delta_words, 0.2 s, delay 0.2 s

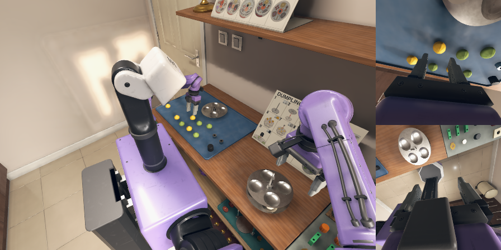R 239 465 303, 0 100 0, 43 0 -90, 94. L -55 790 1037, -18 97 -16, 66 0 -75, 51. Base. Camera 863, -7 66 75, 99 10 0

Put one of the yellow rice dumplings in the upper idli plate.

R right 0 L down 28 B500500500
